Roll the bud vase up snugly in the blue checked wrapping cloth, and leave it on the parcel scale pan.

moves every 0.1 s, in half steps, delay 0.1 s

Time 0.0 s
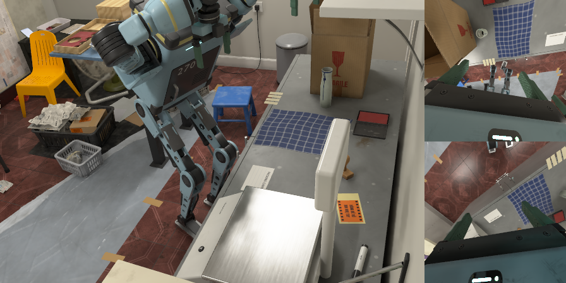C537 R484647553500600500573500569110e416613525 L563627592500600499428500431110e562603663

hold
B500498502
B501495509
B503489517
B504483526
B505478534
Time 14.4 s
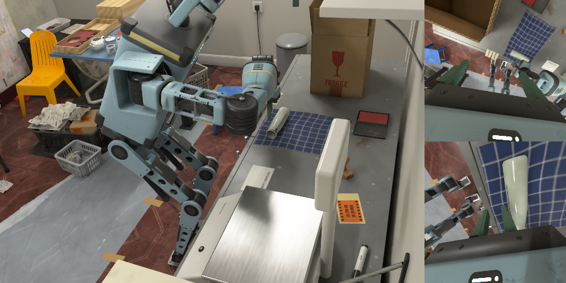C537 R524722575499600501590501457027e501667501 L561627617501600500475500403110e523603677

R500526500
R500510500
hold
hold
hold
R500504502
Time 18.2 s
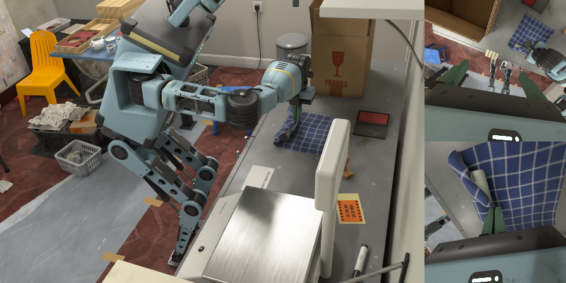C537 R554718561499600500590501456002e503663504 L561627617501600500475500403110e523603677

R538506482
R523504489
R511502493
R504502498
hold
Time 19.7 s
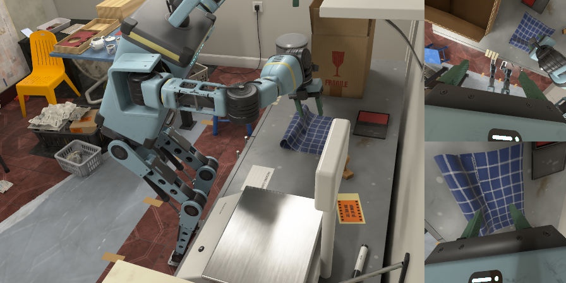C537 R564711556524596488587473458067e503657503 L561627617501600500475500403110e523603677

R493484507484500468529
R493482507484500468500
R493482507484500468500
R493482509484500468500
R493482509484500466500e506486515
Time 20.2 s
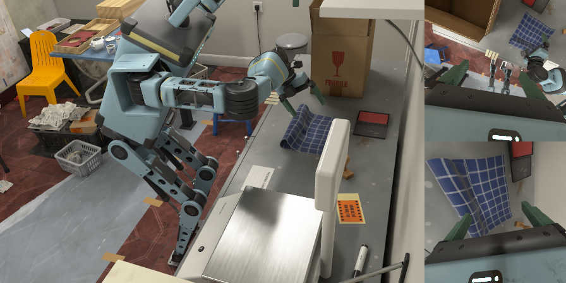C537 R562707558550583476575444464110e503654503 L561627617501600500475500403110e523603677

R493482509486500466500
R493480509484500468500
R493482509484500468500e512472534
R493484509484500466500e513454542
R493492507484500466500e514452554
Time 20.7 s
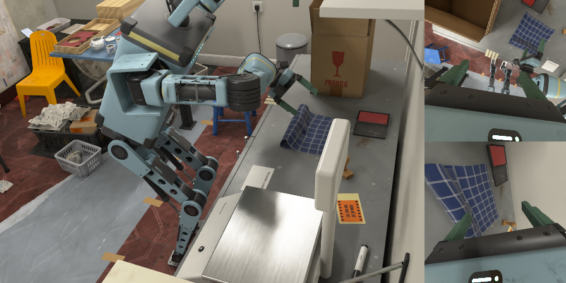C537 R560701561575556464550417476110e505650508 L561627617501600500475500403110e523603677

R493504505484502468500e515462562
R498514502485502472500e513478558
R504524498488500479500e511496548
R517522492e505502525
R532518484498500496500
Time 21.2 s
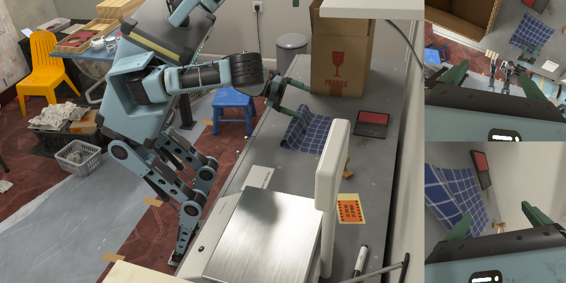C537 R559703562587527458525404488110e509642523 L561627617501600500475500403110e523603677

R547514477
R558516473
R564518467
R570518466
R573520464
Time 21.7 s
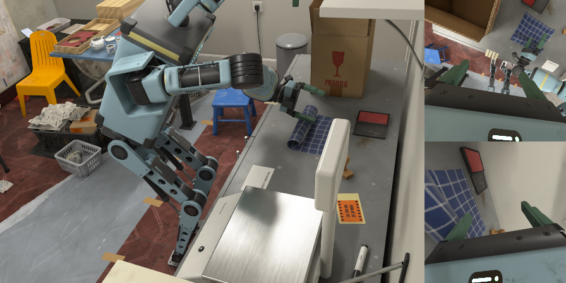C537 R571705557587525458522403489108e509643522 L561627617501600500475500403110e523603677

R571520464
R566520466
R562518471e504518504
R549516476
R538512482
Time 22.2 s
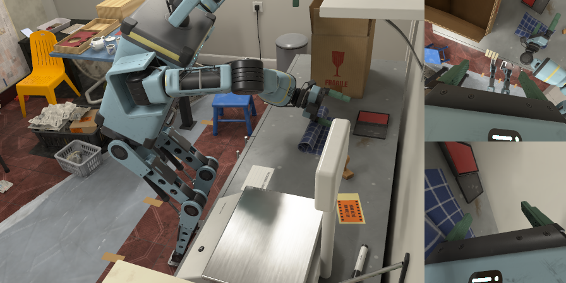C537 R591708547587526458523403489109e509647520 L561627617501600500475500403110e523603677

R521500488
R506490497
R500478500
R496472502
R475474511
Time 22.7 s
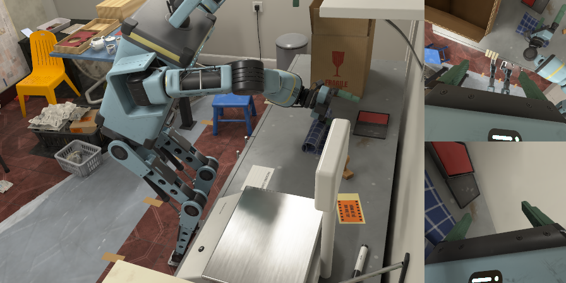C537 R597707544587526458524403489110e509646520 L561627617501600500475500403110e523603676

R451482522
R436486531
R430490534e497476508
R438498529
R453506521
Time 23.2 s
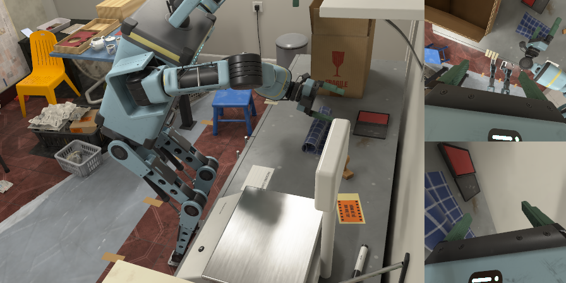C537 R583701551587526459523403489110e508640519 L561627617501600500475500403110e523603677

R475510511
hold
hold
hold
R502510500
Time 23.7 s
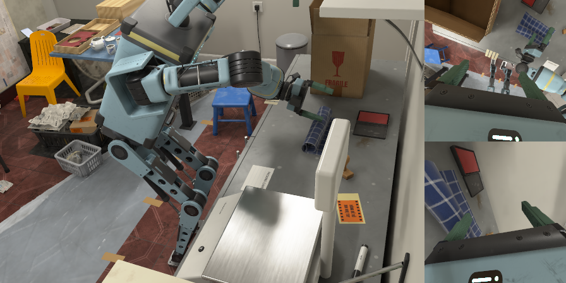C537 R577702554587526458523403489110e508640520 L561627617501600500475500403110e523603677

R506520499
R519518490
R534514482
R551514476
R562516471
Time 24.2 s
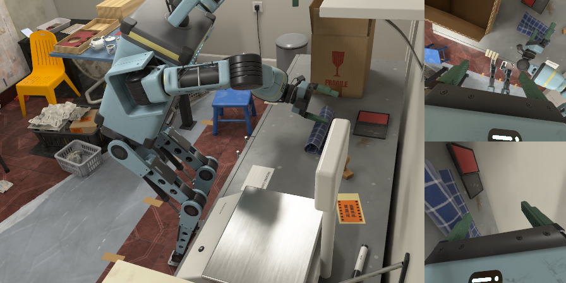C537 R581704552587525458522403489109e508642520 L561627617501600500475500403110e523603677

R570518468502500502500
R577520465
R577522463
R577522463e506532515
R572520466e506532521
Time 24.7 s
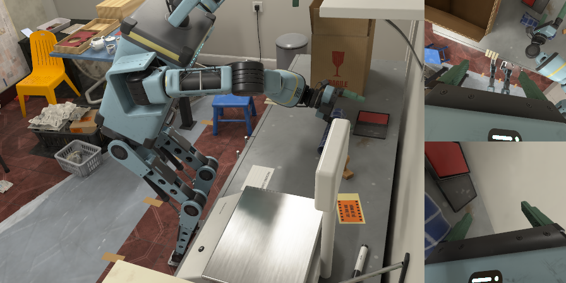C537 R602707541587526458523403489109e509648520 L561627617501600500475500403110e523603677

R564518469
R553516474
R541512481
R523500489
R508488497
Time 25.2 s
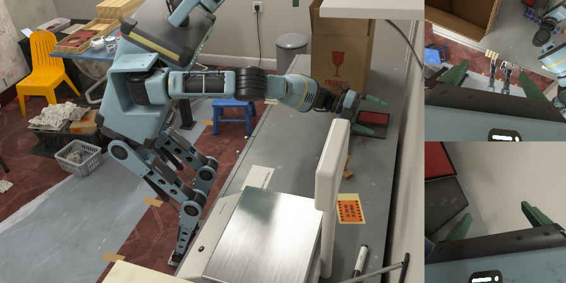C537 R617709534586527458524404488109e510656526 L561627617501600500475500403110e523603677

R502476498
R498470500500500500500
R483474506505500507500
R468480514508500517500
R464482516511500525500
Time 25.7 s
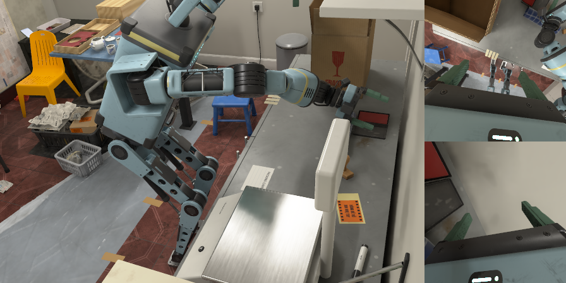C537 R616704535586529458526404487110e510652524 L561627617501600500475500403110e523603677

R464486516514500532500
R470492513516498534500
R479498510516498534500e493472491 Le500500498
R483502506516500534500
R481502508516500534500
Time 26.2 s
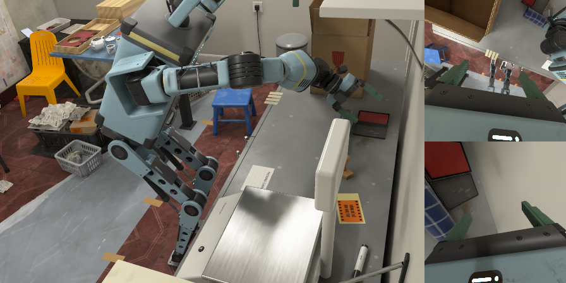C537 R607701538574557464552418476110e507641518 L561627617501600500475500403110e523603677

R475506509516500534500
R466514512516500534500
R458526517516500534500
R451534520516500532500
R447536522516500534500
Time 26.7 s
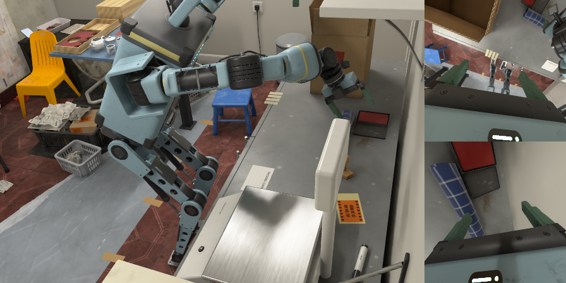C537 R598705542549584477576446464110e507640517 L561627617501600500475500403110e523603677

R449534520516500532500
R460528517513500526500
R472518513508500519500
R485510508505500511500
hold
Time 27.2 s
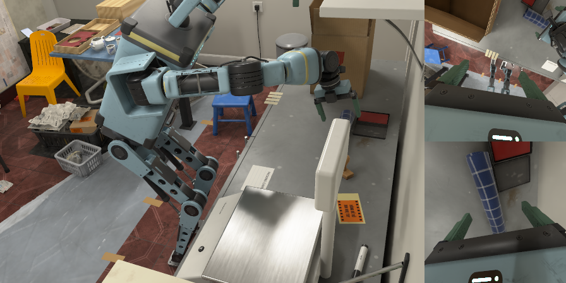C537 R587712547527595487586470459110e507644516 L561627617501600500475500403110e523603677

hold
hold
R498520500498500500460
R498540500
R502550498500500500500
R510550497
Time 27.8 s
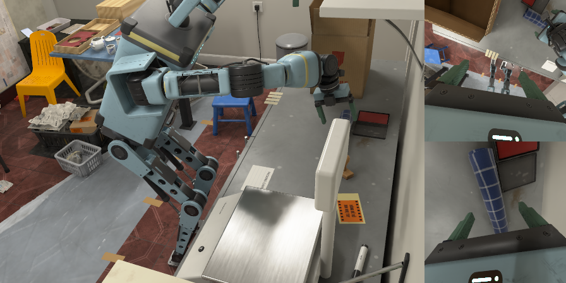C537 R586716547527595487586470459091e508647516 L561627617501600500475500403110e523603677

R513546495
R511536495
R504520496
R502506498
hold
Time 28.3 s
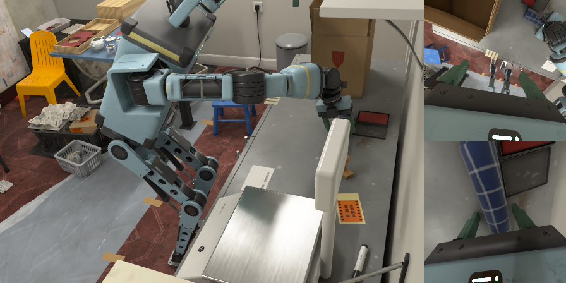C537 R589727546527596487586471459070e509654518 L561627617501600500475500403110e523603677

hold
R500500502500500500469
hold
hold
hold
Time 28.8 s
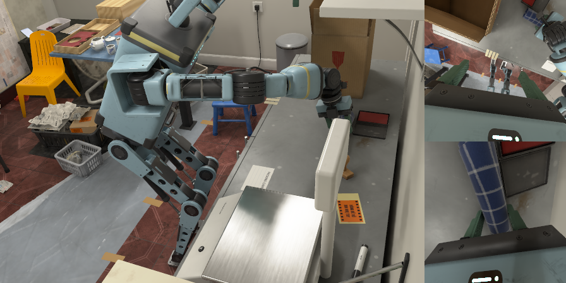C537 R589727546527595487586470459047e509654518 L561627617501600500475500403110e523603677

R498496500
R496474500
R494446501
R487420507500500500490e493444489
R477406511
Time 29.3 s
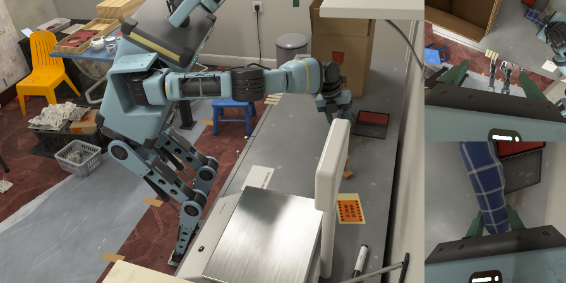C537 R588719546527596487586470459046e508650517 L561627617501600500475500403110e523603677

R468400514
R464404518
R464406518
R464410516
R470426513
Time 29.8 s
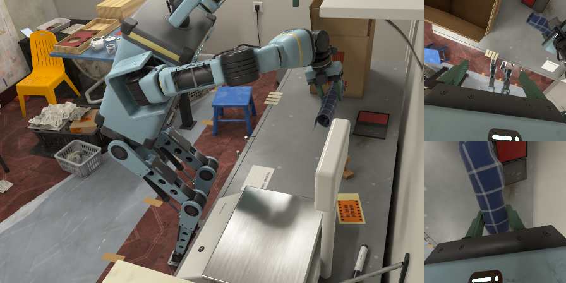C537 R579693551527595487586470459046e504633512 L561627617501600500475500403110e523603677

R479448510
R489474505
hold
hold
hold
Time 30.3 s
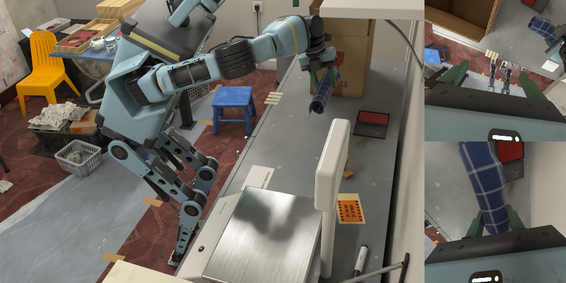C537 R575683552527596487586470459046e501627511 L561627617501600500475500403110e523603677

hold
hold
R489500475500502500500
R478500445500504500500
R467498418500506500500
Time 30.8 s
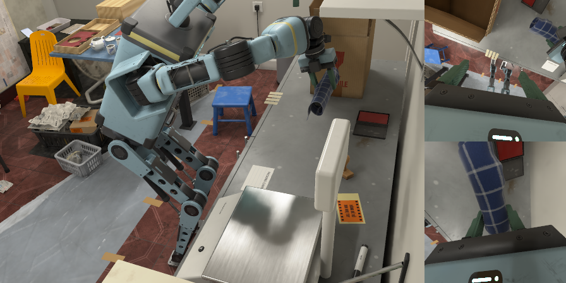C537 R574684549527595487586470458046e500627509 L561627617501600499475500403110e523603677

R461498405500508500500e453490424
R457498400500508500500e447492423
R457498400500506502500e444498427
R459500401500506502500e444506431
R459500401500508500500e439506434
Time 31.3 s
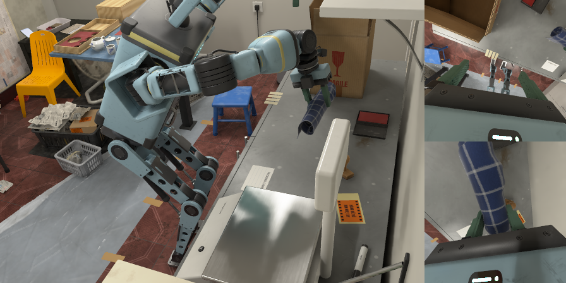C537 R564683526526596486583470453046e487625489 L561627617501600500475500403110e523603677

R457498400500508500500e439508440
R458498398500508500500e436510444
R459498401500508500500e437512450
R459498403500508500500e439512457
R457500400498506502500
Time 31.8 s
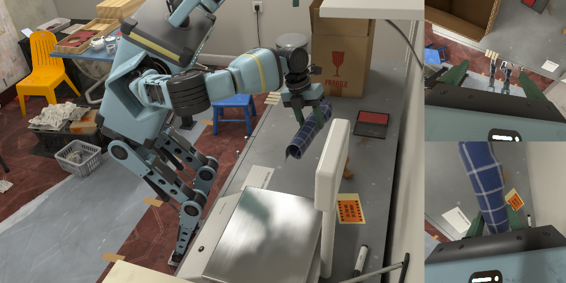C537 R552683498525595484579470447046e470628473 L561627617501600500475500403110e523603677

R459498401498506500500
R459498401500508500500
R457498400500508500500
R458498398500508500500e444516477
R459498401500508500500
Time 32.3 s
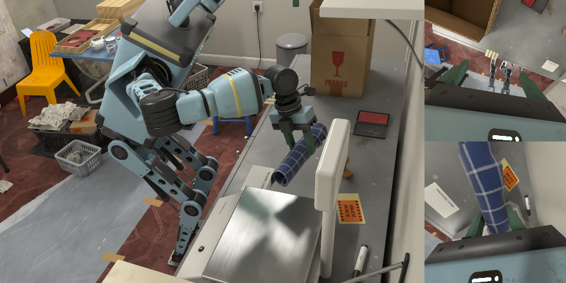C537 R539683468524596482575470441046e453634463 L561627617501600500475500403110e523603677

R459498401500508500500e454528482
R459500401500506500500e457528485
R457500400500506500500e465524488
R459498401498508500500e467516492
R457502402498508500500
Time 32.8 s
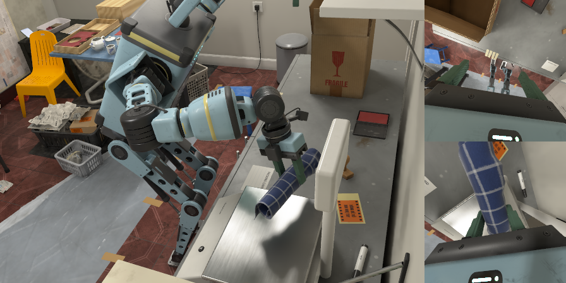C537 R528683441522596481571471436046e441640458 L561627616501600500475500403110e523603677

R459504403498508500500
R459512401500506500500
R463518407500506500500
R467534436
R473546471498502500500
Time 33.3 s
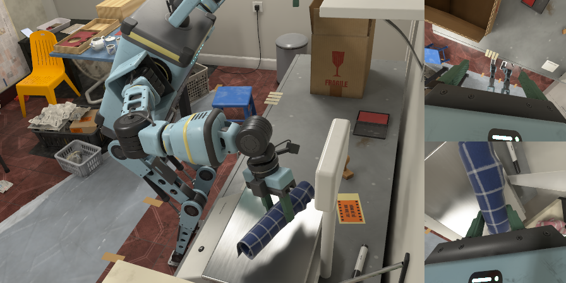C537 R516687415521596480567471432046e436644457 L561627617501600500475500403110e523603677

R476550499498502500500
R476546517
R475536525
R475526527
R479518524
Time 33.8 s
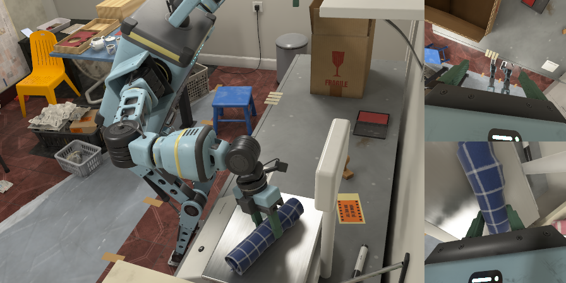C537 R510699417521595478567470432046e428649456 L561627617501600500475500403110e523603677

R484512516
R493506509
R496506504
hold
hold
